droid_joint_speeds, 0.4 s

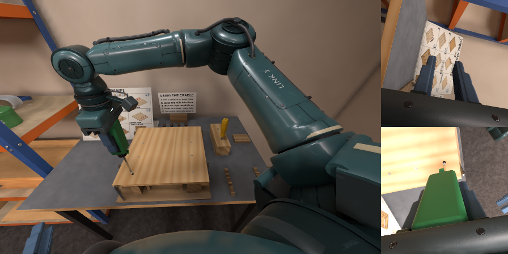R joints 116 14 -104 88 115 -84 9, 447 -4 275, 0 1 -100, -88 48 1, 42. L joints 20 65 -82 130 -65 -74 22, 395 236 111, 100 -2 -2, 2 1 100, 26. Torso joints 362. Base. Head -32 38. Camera 103 -46 542, 67 -42 -62, -53 -85 0

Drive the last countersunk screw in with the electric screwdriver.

[-0.06, 0.00, -0.03, 0.03, -0.06, 0.05, 0.02, 0.71, 0.00, 0.00, 0.00, 0.00, 0.00, 0.00, 0.00, 0.76, 0.000, 0.000, 0.000, 0.000, 0.00, 0.00]
